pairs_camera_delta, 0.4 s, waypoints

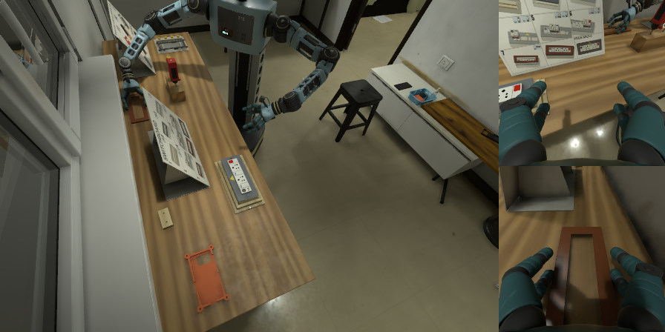R -605 -325 1276, 27 96 2, -92 26 -29, 80, tips 19 -48 131, 19 48 131, -19 51 130, -19 -51 130. L -11 -214 1111, -89 29 35, -4 -82 57, 99, tips 19 58 131, 19 -58 131, -19 -58 131, -19 58 131. Base. Camera 933, 9 -57 -81

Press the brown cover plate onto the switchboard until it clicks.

R: position x=-4 y=-8 z=-7 rotation rx=+0.3 ry=+0.4 rz=-0.1 grip=+1 thumb thumb_x=+0 thumb_y=+0 thumb_z=+0 index index_x=+0 index_y=+1 index_z=+0 middle middle_x=+0 middle_y=-14 middle_z=+2 ring ring_x=+0 ring_y=+14 ring_z=+1 | L: position x=-5 y=-1 z=-1 rotation rx=+0.0 ry=+0.3 rz=-0.2 grip=-1 thumb thumb_x=+0 thumb_y=+0 thumb_z=+0 index index_x=+0 index_y=+0 index_z=+0 middle middle_x=+0 middle_y=-1 middle_z=+0 ring ring_x=+0 ring_y=+1 ring_z=+0 | base forward=+0 left=+0 turn_left=+0.0
